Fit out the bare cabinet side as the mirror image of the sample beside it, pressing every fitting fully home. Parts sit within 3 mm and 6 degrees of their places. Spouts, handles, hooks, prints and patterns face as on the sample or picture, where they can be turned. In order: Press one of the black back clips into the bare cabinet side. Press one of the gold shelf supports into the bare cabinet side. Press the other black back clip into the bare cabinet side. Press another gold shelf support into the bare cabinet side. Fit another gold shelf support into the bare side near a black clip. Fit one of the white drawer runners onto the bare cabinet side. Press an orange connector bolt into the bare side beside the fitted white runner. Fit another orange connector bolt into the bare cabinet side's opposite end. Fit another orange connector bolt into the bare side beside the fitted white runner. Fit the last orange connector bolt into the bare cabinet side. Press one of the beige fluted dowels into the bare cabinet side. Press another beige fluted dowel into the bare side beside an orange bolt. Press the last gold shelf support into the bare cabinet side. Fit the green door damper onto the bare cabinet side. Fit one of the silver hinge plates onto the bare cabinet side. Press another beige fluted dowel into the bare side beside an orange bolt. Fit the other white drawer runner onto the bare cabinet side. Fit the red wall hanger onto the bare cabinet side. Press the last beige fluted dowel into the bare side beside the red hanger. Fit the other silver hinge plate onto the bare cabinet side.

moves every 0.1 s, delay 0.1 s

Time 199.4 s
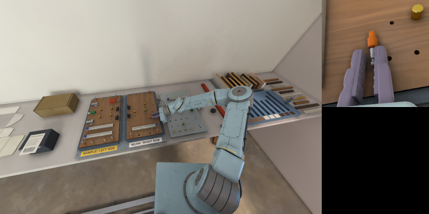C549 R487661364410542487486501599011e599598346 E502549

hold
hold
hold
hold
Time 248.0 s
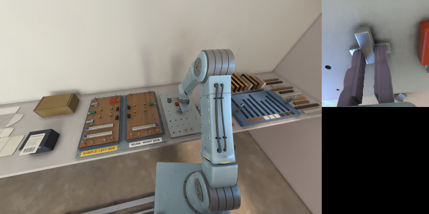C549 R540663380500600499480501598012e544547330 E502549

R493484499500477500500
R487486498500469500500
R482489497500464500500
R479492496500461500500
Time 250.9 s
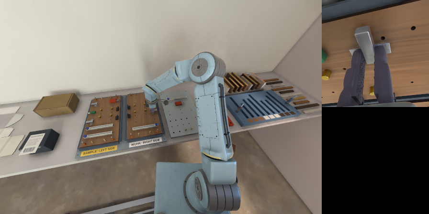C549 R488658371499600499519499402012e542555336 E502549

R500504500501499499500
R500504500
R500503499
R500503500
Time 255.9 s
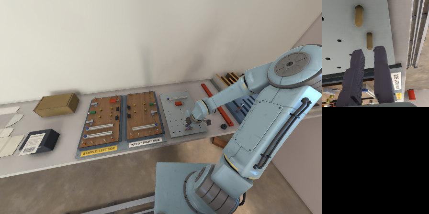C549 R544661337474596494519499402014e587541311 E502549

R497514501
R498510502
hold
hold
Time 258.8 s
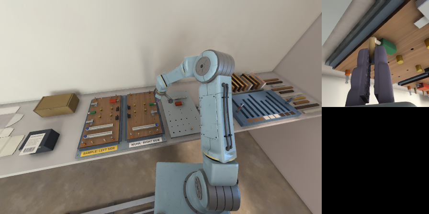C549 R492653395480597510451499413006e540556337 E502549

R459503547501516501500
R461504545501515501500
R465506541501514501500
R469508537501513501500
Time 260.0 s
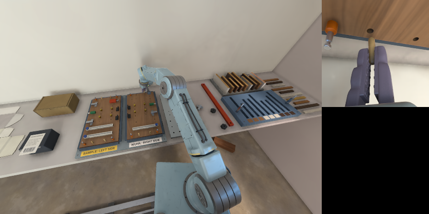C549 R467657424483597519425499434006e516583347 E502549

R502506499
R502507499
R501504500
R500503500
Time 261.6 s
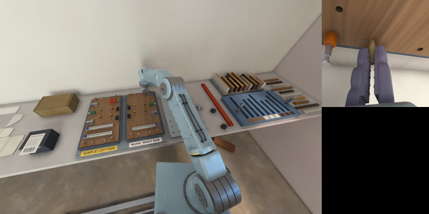C549 R467661423483597519425500434010e516584348 E502549

hold
R500499501
R499495501499500499500
R498490501498500498500
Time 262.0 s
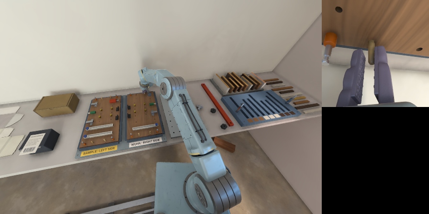C549 R467660424484597518425500434013e516584348 E502549

R498487501497500497500
R498487502497500497487
R501493503
R504499505
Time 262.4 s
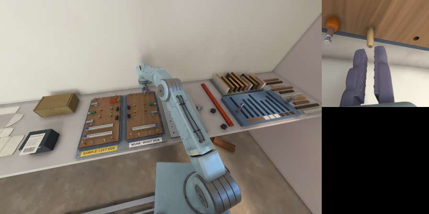C549 R467656424487598515425500434000e513587348 E502549

R504504504
R501507501
R500513499499500499500
R500521499498500499500
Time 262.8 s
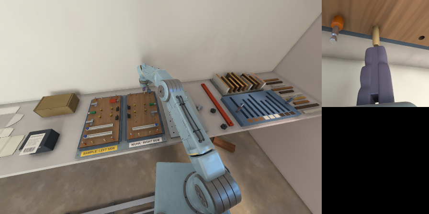C549 R468657426487598515425500434000e513589349 E502549

R500528498
R500529498498500499500
R500530498
hold
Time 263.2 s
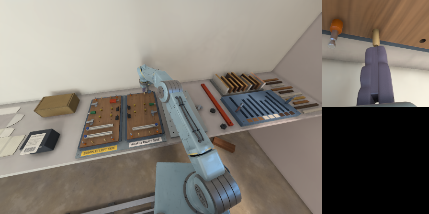C549 R467659426487598515425500434000e513590350 E502549

hold
R500522499
R501513499499500499507
R502500499500499500500
R506487499500496499524
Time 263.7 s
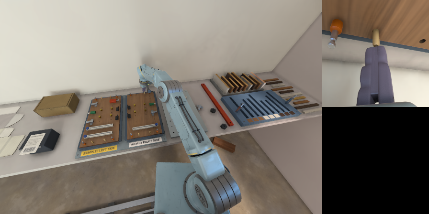C549 R468658425487598514425500434000e514588349 E502549

R522478495500489497500
R538479490500482495500
R549487488499479495500
R552494486498477495500
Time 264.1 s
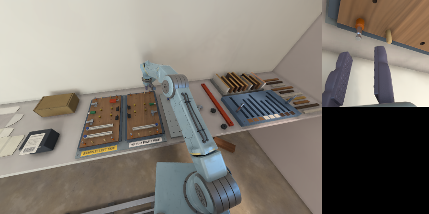C549 R480651423490599512439503421030e524576347 E502549

R555497485498477495500e541474495
R555499485499477495500e540478495
R555501486498477495500e538482494
R554503486498477495500e536486494
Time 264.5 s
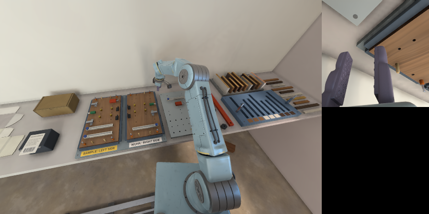C549 R504649416494600507471505404030e541565344 E502549

R554506486497477495500
R554508486497478496500
R548511487497480497500
R539513490497483498500
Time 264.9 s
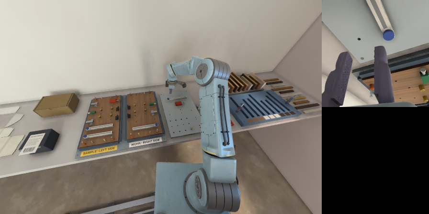C549 R527652410498600502504502400030e556562342 E502549

R526512493498488498500
R514509496499495499500
R505504498
R502502500500500500500
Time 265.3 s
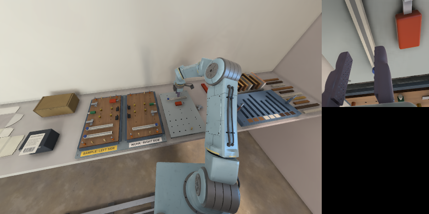C549 R537656407500600499519499402030e561562342 E502549

hold
hold
R496507502500500500492
R493515503
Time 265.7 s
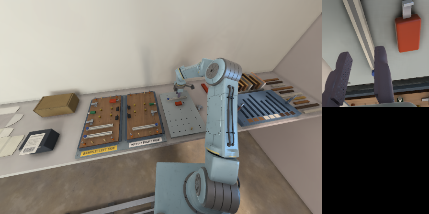C549 R537657408500600499519499402030e560563343 E502549

R494520503
R497519502
R498515502
R498510502
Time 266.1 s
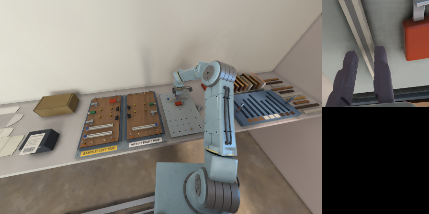C549 R535665409500600499519499402022e559568346 E502549

R499505502
hold
hold
R500501500500500500478
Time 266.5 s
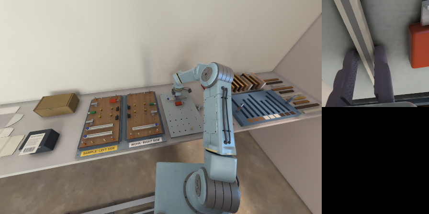C549 R534667409500600499519499402022e559569347 E502549

hold
hold
hold
hold
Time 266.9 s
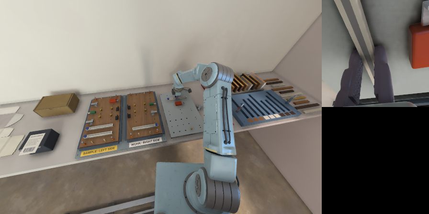C549 R534667409500600499519499402015e559569346 E502549

hold
hold
hold
R500492500
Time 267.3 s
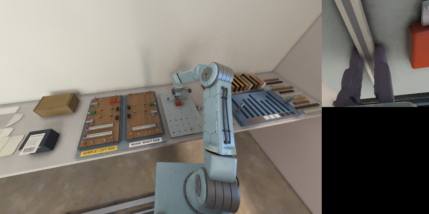C549 R534666409500600499519499402014e559569346 E502549

R499484499500502500500
R496481496501511500500
R490482492500522500500
R483485486500532500500
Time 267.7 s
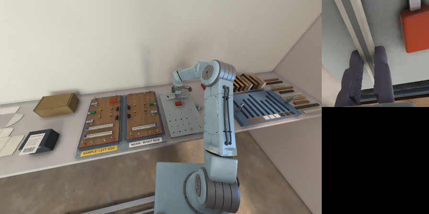C549 R532660407500600499502499400014e557563343 E502549

R478488481500537500500
R475491478500539500500
R474494478499540500500
R474496478499539500500
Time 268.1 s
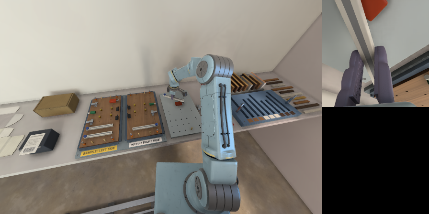C549 R521655397500600499441499419014e547555337 E502549

R474497478500539500500
R474497477500539500500
R474497477500539500500
R473499477499539500500
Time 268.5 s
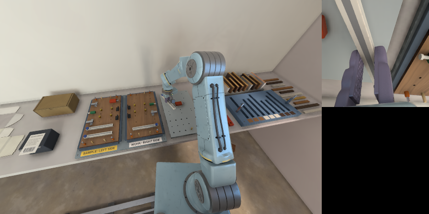C549 R511654388500600499409500459014e535550331 E502549

R473499477499539500500
R473500477499540500500
R474500478500539500500
R473501477500539500500
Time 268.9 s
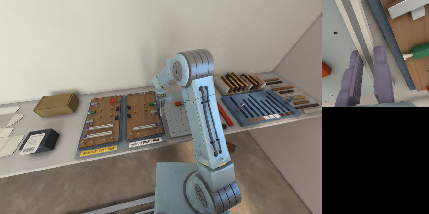C549 R498654377500600499403500524014e523546324 E502549

R473501477500539500500
R473501477499539500500
R473502477499539500500
R474503477499539500500
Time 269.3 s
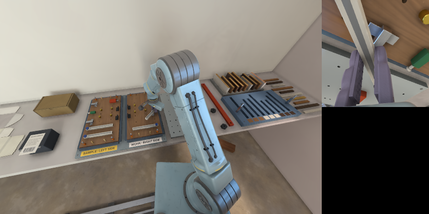C549 R488655368500600499428501569014e511545315 E502549

R474504477500539500500
R477506480500535500500
R481507484499531500500
R488506490500520500500
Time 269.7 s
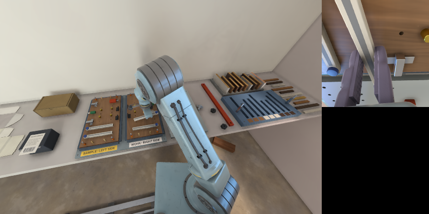C549 R477657359500600499477501597014e500546308 E502549

R494504495500508500500
R499502498
hold
hold
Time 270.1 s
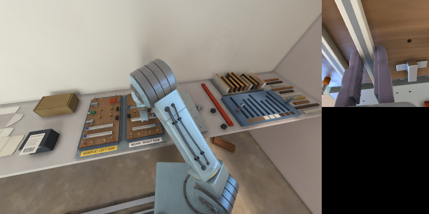C549 R476658358500600499480501598014e498547307 E502549

R501503500501500500500
R502506499
R501506499
R501504500
R500503500
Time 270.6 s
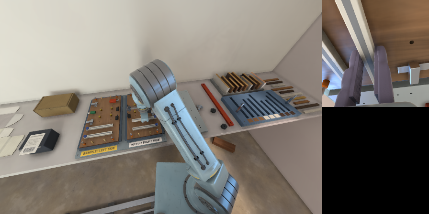C549 R476660358500600500481500598014e498548307 E502549

R500503500
R500504500
R500505500
hold
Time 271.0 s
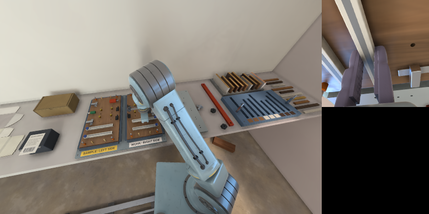C549 R477662358500600499481500598014e497549308 E502549

R500501500
hold
hold
R500503500
R500507499
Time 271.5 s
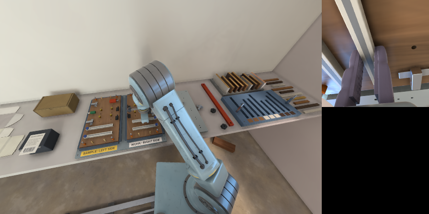C549 R477663358500600500480500598014e497549309 E502549

R501510499
R501513499500500499500
R501517498
R501520498
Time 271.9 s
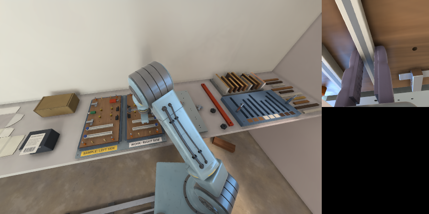C549 R476664358500600500480500598014e496550309 E502549

hold
R501520498
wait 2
R501510499
R500502500500500500500
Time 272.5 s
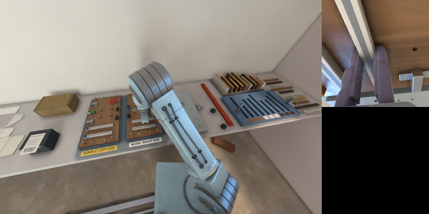C549 R476663358500600500480500598014e496550309 E502549

R500501500
R500500500500500500510
R500500500500500500506
hold
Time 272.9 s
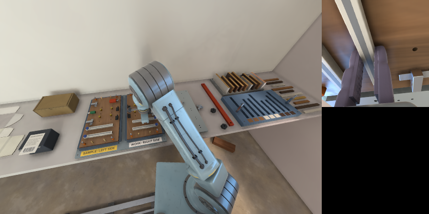C549 R477663358500600500480500598016e497549308 E502549

hold
hold
hold
R500495500
R501489502
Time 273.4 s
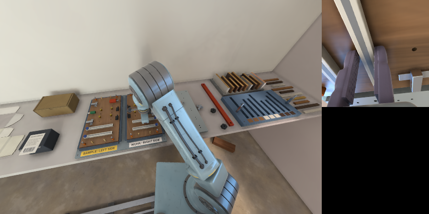C549 R477663358500600500480500598020e497549308 E502549

R508482507
R517479513500500499523
R532481524501500498500
R543486532501500498500
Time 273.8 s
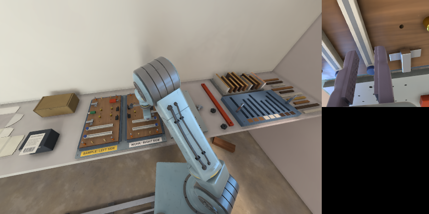C549 R484655364502600500480500598029e502545309 E502549

R550491537500501498500
R551495537500501498500
R550498536501500497500
R550499537
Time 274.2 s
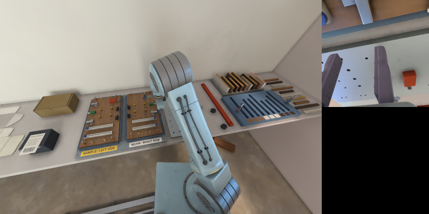C549 R506652380505600501481500598043e512547318 E502549

R550502537500500498500
R549505536500500497500
R544506532
R538507527501500498500
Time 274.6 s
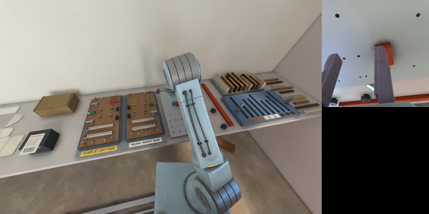C549 R527653395508600501480501598043e521553329 E502549

R525508518
R513507510
R506504505
hold
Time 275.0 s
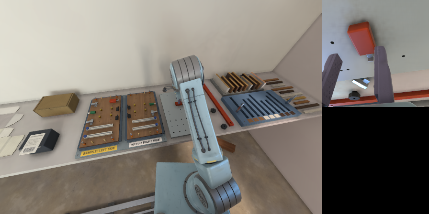C549 R535656401509600501481501598043e524556334 E502549

hold
hold
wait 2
R503507499500500500492
R505515498
